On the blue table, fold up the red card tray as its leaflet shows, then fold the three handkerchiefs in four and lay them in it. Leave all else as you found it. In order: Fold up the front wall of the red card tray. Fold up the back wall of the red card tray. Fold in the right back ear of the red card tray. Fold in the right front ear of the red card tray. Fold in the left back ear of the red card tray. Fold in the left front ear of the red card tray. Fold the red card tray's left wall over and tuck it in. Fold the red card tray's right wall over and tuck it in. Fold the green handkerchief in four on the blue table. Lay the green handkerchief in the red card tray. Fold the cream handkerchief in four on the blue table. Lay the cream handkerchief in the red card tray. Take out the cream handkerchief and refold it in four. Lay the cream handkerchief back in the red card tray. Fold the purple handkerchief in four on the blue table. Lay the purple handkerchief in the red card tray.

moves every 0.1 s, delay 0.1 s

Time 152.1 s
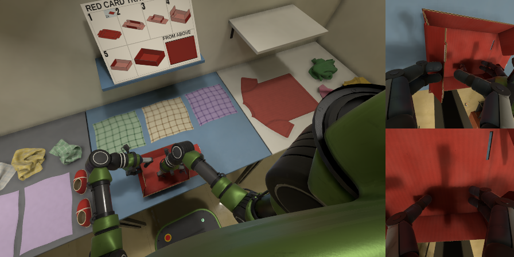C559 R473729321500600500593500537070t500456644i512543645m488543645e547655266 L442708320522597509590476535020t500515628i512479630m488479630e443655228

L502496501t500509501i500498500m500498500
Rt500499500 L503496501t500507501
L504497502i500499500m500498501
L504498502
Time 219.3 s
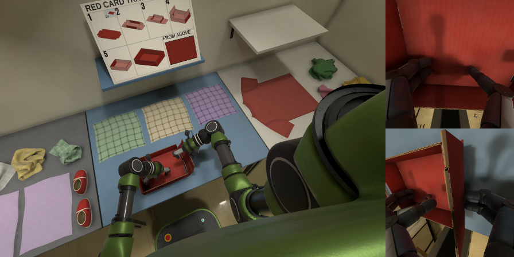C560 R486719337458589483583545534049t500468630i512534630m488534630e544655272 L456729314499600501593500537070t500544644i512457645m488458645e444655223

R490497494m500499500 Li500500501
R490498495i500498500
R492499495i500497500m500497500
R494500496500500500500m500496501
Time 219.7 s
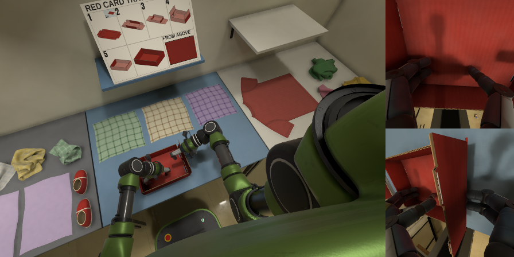C560 R483718335457588481581547534050t500468630i512535630m488535630e544655272 L456729314499600501593501537070t500544644i512457645m488458645e444655223

Ri500496501m500496501
Rm500496501
R502500501i500497500m500496500 Li500501500
R506501502i500497500 Lm500493501
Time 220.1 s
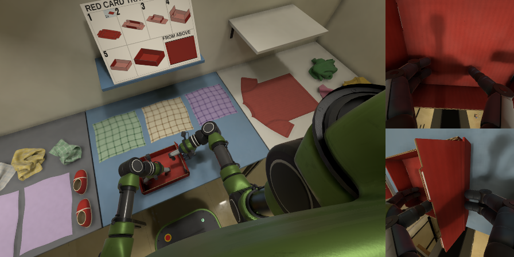C559 R482718335457588481581547534047t500468630i512532631m488532631e544655271 L456729314499600501593501537070t500544644i512457645m488458645e444655223

R512501505
R517501507m500497499
R522500509m500498499
R526498510
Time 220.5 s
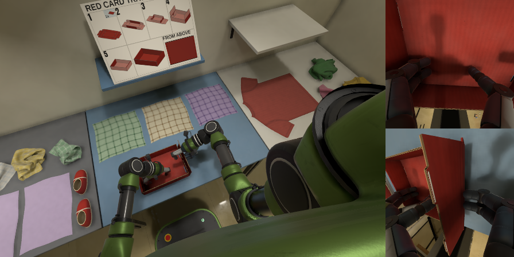C559 R486719337456588481581547534045t500468630i512530631m488530631e544655272 L456729314499600501593501537070t500544644i512457645m488458645e444655223

R527495511i500500499 Lt500504501
R526491511i500501500m500501500
R526488511 Lm500492501
R526487511i500501500
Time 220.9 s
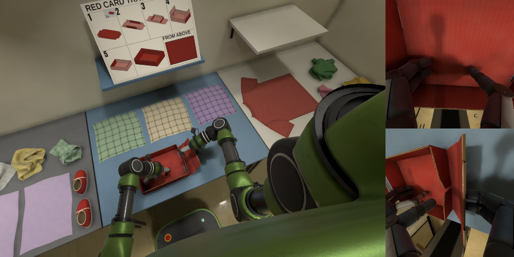C559 R496717340456588482581548534045t500468630i512530631m488530630e544655274 L456729315499600501593500537070t500544644i512457645m488458645e444655223

R526487511
R526487511
R526490511
R526493511
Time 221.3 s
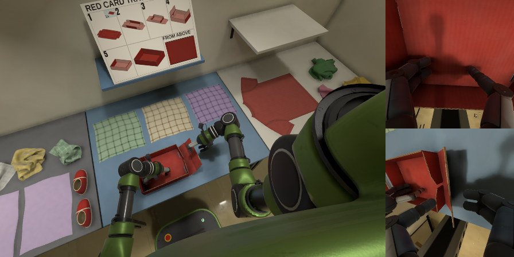C559 R505712344456588482581548534045t500468630i512531631m488530630e545654277 L456729314500600501593500537070t500544644i512457645m488458645e444655223

R525499510
R523506509 Lm500491501
R516512507
R509517504500500501500 Lt500504500
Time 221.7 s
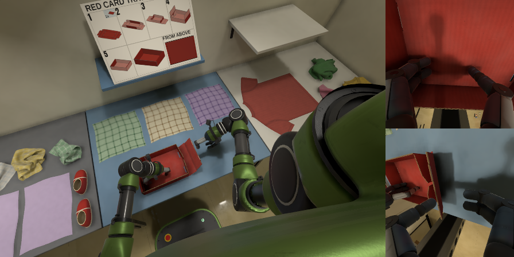C559 R513712348456588482581548534045t500468630i512531631m488530630e546654280 L456729314500600501593500537070t500544644i512457645m488458645e444655223

R503516501
R501513500500500501500
hold
hold
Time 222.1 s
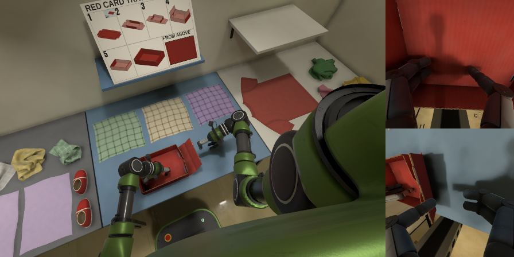C560 R515717349455587481580549534045t500468630i512531631m488530630e546654283 L456729314499600501593500537070t500544644i512457645m488457645e444655223

Li500502501
hold
Lm500490502
hold
Lm500491501
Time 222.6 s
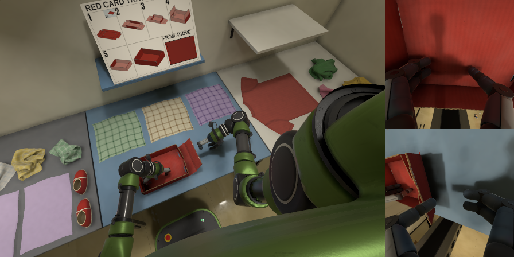C560 R515718349455587481580549534045t500468630i512531631m488530630e546654283 L456729314499600500593501537070t500544644i512457646m488457646e444655224

R499500499 Li500502500
hold
R499500500
R499500500
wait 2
R498502499
R497504498 Li500502499
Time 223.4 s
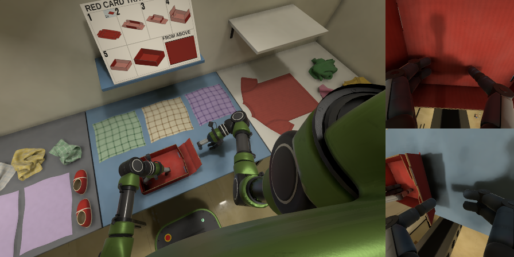C560 R515718349455587481580549534045t500468630i512531631m488530630e546654283 L456729314499600500593501537070t500544644i512457646m488457646e444655224

R495508498 Lm500491500
R493510497
R490509496 Li500499500
R488506494
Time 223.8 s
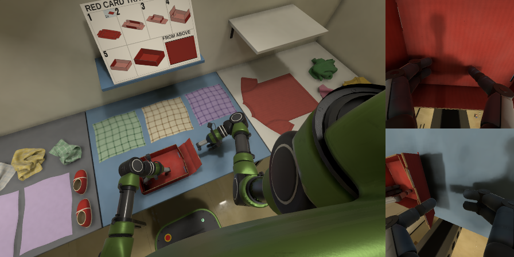C560 R513720348455587481580549534045t500468630i512531631m488530630e546654283 L456729314499600500593501537069t500544644i512459645m488456645e444655224

R485500493 Lt500505501m500492501
R484494493
R482491493 Li500498501
R482491492
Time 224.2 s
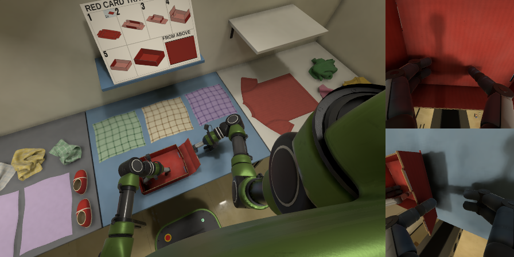C559 R508721346455587481580549534045t500468629i512531631m488530630e545654280 L456729315499600501593500537070t500544644i512458645m488456645e444655224

R481492491 Li500499500
R481492491
R481492492 Li500498500m500493501
R481492492
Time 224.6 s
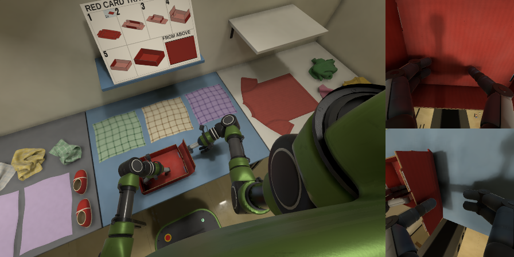C559 R502718344455587481581549534045t500468629i512531631m488530630e544654277 L456729314499600501593500537070t500544644i512458645m488456645e444655223

R481493492
R481494492
R481496492500500500500 Lm500493501
R481498491 Lt500505500m500494501
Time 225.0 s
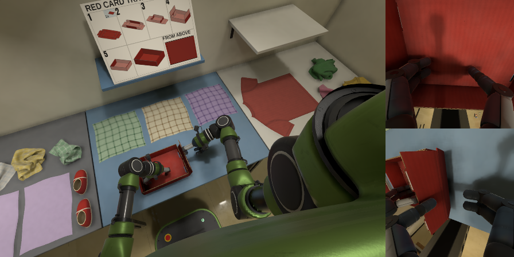C559 R495715341455587481581548534045t500468629i512531631m488530630e544655274 L456729314500600501593500537070t500544644i512457645m488456645e444655224

R480500491
R480501491
R481504492500500500500
R483508492500500499500
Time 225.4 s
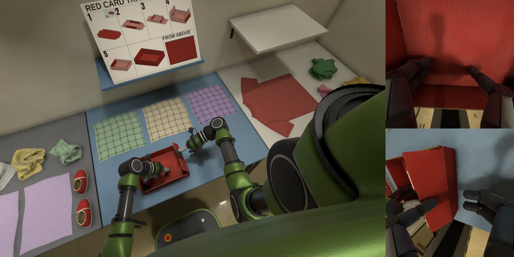C559 R489715338455588481581548534045t500469629i512531631m488530630e544655273 L456729314499600501593500537071t500544644i512457645m488456645e444655224

R484512493501500498500
R486514493501500498500t500497501
R489515495502500496500
R492515496502500495500
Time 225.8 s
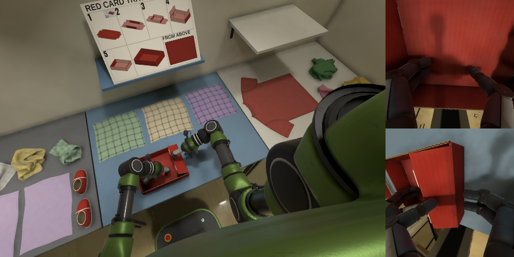C559 R484719336457588482581547534044t500470629i512531631m488530630e544655272 L456729314499600501593501537071t500544644i512457645m488456645e444655224

R494512497502500495500t500497501 Lm500495501
R496509498502500496500
R498505499
hold
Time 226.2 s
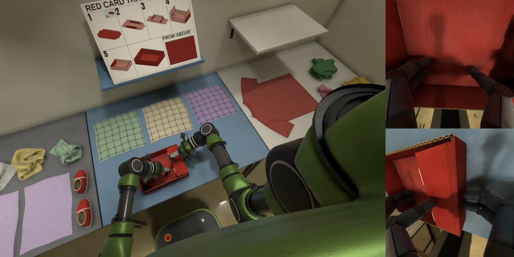C559 R482723335462591484584541535047t500467629i512531631m488530630e544655272 L456729315499600501593501537071t500544644i512457645m488457645e444655224

hold
Rt500500501
hold
R500501500500500499500t500501500 Lt500504501i500499501
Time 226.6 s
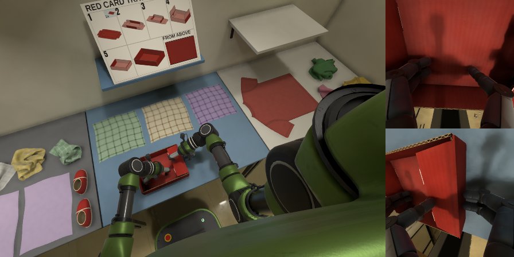C559 R482724335462591484584541535047t500466630i512531631m488530630e544655272 L456729315499600501593501537071t500544644i512457645m488457645e444655224

R500502500501500498500t500501500
R500503500502500495500
R500504501503500492500t500502500 Lt500504500
R500506501505500489500 Lm500495501
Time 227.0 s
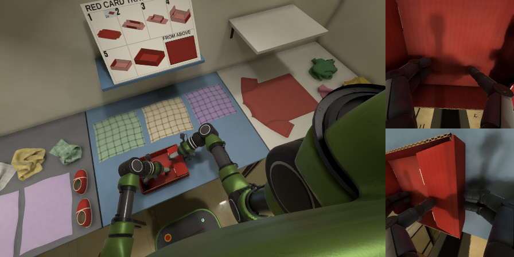C559 R482724335465593485585538536047t500467630i512531631m488530630e544655272 L456729315499600501593500537071t500544644i512457645m488457645e444655224

R500507502506500487500
R501507502507500485500 Li500498500
R502506503507500484500t500501500 Lt500503500
R503506504507500483500
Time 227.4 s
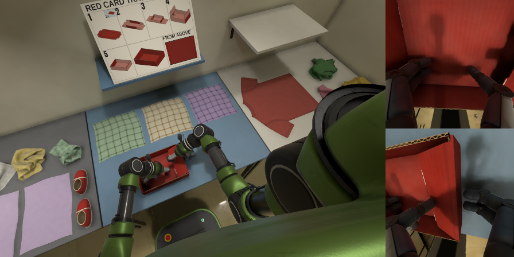C559 R482726336478597491589524538046t500468630i512531631m488530630e543655271 L456729315499600501593501537071t500545644i512457645m488457645e444655224

R503506504507500483500
R503505504507501483500
R504505503507501484500
R504504503506500486500 Lt500503501
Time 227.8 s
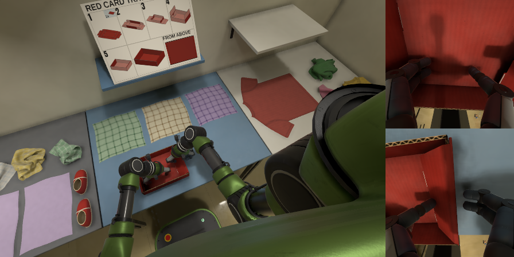C559 R484728337498600499592502539046t500468630i512531631m488530630e543655272 L456729315499600500593501537071t500545644i512457645m488457645e444655224

R503503502505500489500t500501500
R502502502503500492500 Lm500496501
R501502501502500495500
hold
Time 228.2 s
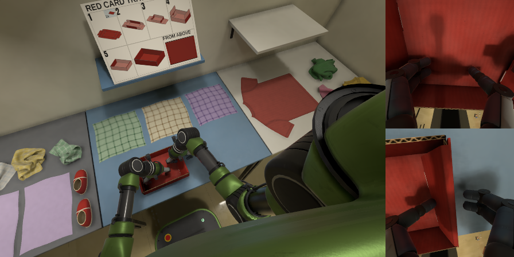C559 R485729338513599505591486538045t500468629i512531631m488530630e542655273 L456729315499600501593500537071t500545644i512457645m488457645e444655224

hold
Lt500502500
hold
Ri500496500m500496500
R500501500501500498500i500495500m500495500
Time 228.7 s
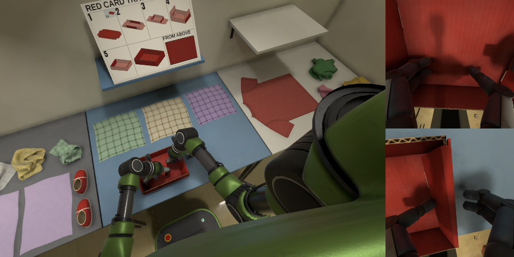C559 R486729338514599506591484539045t500468629i512531631m488530630e542655273 L456729315499600501593501537071t500545644i512457645m488457645e444655224

R500501500502500495500t500500501i500495500
R500502500503500492500t500499500i500495500m500495500
R501503500504500489500t500499500i500495500m500495500 Lt500502501i500499500
R501503500505500487500t500501500i500495500m500495500
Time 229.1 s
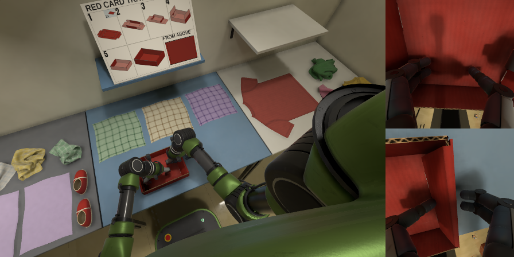C559 R486729338521597509590478538040t500468629i512525631m488524630e541655273 L456729315499600501593501537071t500544644i512457645m488457645e444655224

R501503500506500486500t500500501i500495500m500495500
R501502500505500489500i500495500m500495500
R501502500504500492500t500499500i500495500m500495500
R501502500502500495500i500495500m500495500
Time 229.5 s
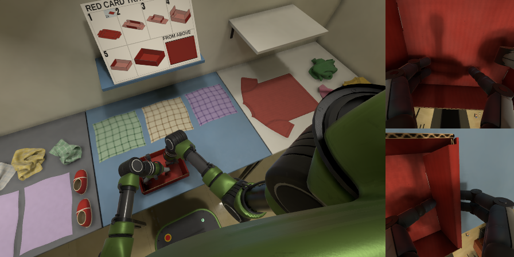C559 R486730339535592515585462536033t500468629i512518631m488518630e539654275 L456729315499600501593500537071t500544644i512457645m488457645e444655224

Ri500495500m500495500
Ri500495500m500495500 Lt500501500
Ri500495500m500495500
Ri500495500m500495500
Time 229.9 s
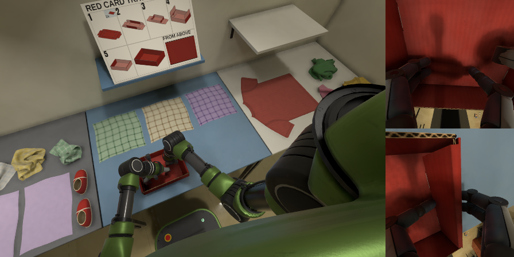C559 R486730339537591516584459536028t500468628i512513631m488513631e538654275 L456729315499600501593500537071t500545644i512457645m488457645e444655224

Rt500500501i500500499m500499500
Rt500508498i500496497m500496497 Lm500497501
Rt500515494i500491494m500491494 Li500500501
R501501500t500520491i500487493m500488492
Rt500517492
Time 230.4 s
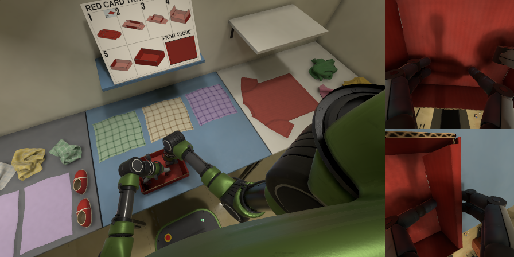C559 R486730339537591516584459536022t500472627i512511630m488511630e538654275 L456729315499600500593501537071t500544644i512457645m488457645e444655224

Rt500515494i500486493m500486493
Rt500514494m500486493
Rt500514494i500488494m500487494 Li500501500
Rt500513494i500488495m500488495
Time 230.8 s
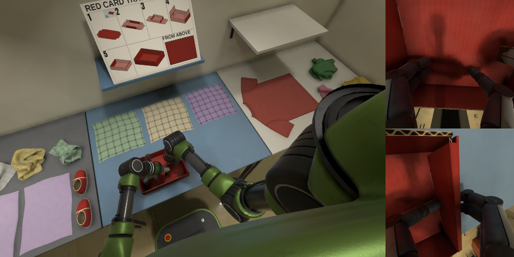C560 R487730339538591516584459536011t500478626i512506628m488506628e538654275 L456729314499600500593501538071t500544644i512456646m488456645e444655223

Rt500509497i500488494m500487494
Ri500487493m500486493 Lt500502501i500502500m500499501
Ri500486493m500486493
Rm500486492
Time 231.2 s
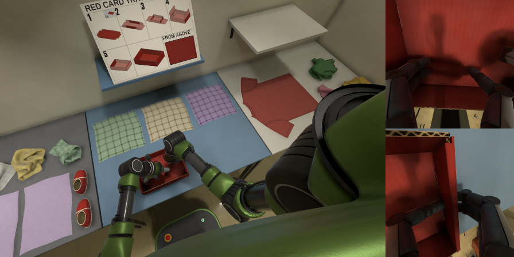C560 R487730339538591516584459536004t500484624i512505629m488505629e538654275 L455729314499600501593501538071t500543644i512456645m488456645e444655223

R497501499t500508498i500486492 Li500503500
R498502499t500508497m500486491 Lm500500501
R499502499
Ri500486491 Lt500503501
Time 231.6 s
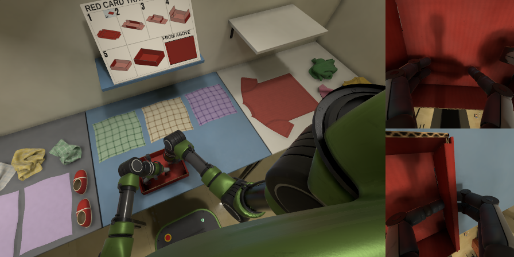C559 R487730339537591516584460536003t500484625i512504630m488504629e538654275 L455729315499600501593500538070t500544644i512457645m488456645e444655224

R499503499 Lm500500501
hold
Lt500502500m500500501
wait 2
R499503499t500506498i500488492m500488492 Lm500500501
R500504500t500502501i500490494m500490494 Li500500499
R500505500t500500502i500492495m500491495 Li500500499
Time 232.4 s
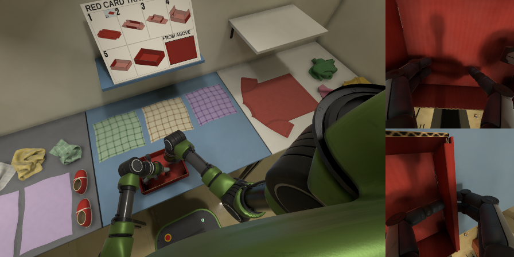C559 R487730339537592516584460536003t500483625i512504630m488504629e539654275 L455729315499600501593501538070t500544644i512458645m488457645e444655224

Rt500499502i500493496m500493496 Li500499500
R500505500t500499502i500494496
Rt500498502
hold
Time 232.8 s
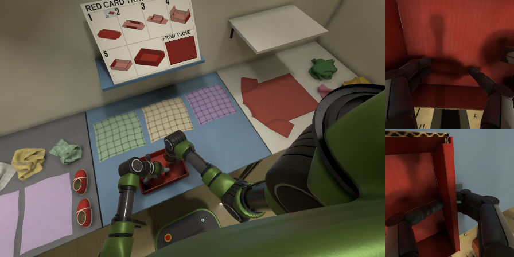C559 R487730340537592516584460536005t500481627i512504629m488504629e539654275 L456729315499600501593501538070t500544644i512457645m488457645e444655224

Ri500495497m500494497 Lm500501501
Ri500495498m500495498
Rt500500501i500496498
hold
Rm500496498
Ri500496498
Ri500497499m500497498
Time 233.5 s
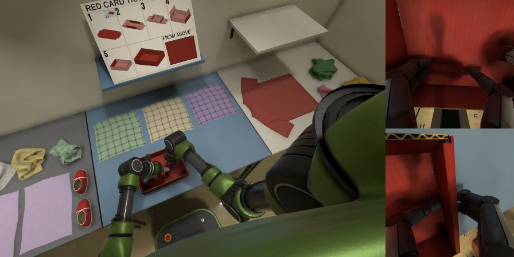C559 R488731339537591516584459536007t500479628i512503629m488503629e539654275 L456729315499600501593501538071t500544644i512457645m488457645e444655224

Ri500499500m500499500
R499500499t500499500i500501500m500501500
Rt500498500i500502500m500502500
R500500499t500496500i500503499m500503499
Rt500495500i500504499m500504499 Lt500501500m500501501
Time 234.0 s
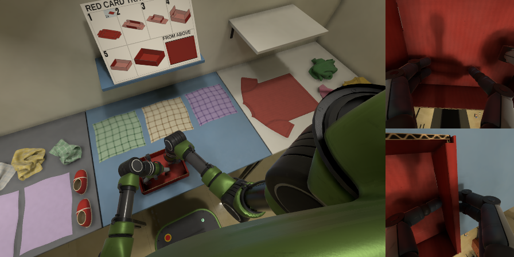C559 R488731339537591516584459536011t500478628i512506630m488506630e539654275 L456729314499600500593501537071t500545644i512457645m488457645e444655224

Rt500486505i500521500m500521500
R499499499499500502500t500481511i500524501m500519501
R499499499498500504500t500479512i500519501m500519501 L501508496
R498499498497500508500t500478511i500510501 L501503496t500500501
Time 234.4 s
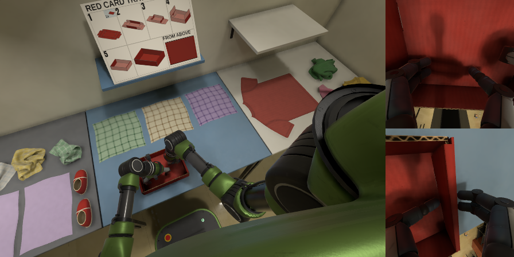C559 R487730339535592515585462536035t500474633i512527630m488525630e539654275 L456729315499600501593501538071t500544644i512457645m488457645e444655224

R497499498495500510500t500473509 L500497496
R496496497494500513500t500471506 L500486497m500502501
R496492497494500514500t500473504 L499474499
R498485497495500513500t500477501m500501500 L498463500m500500499
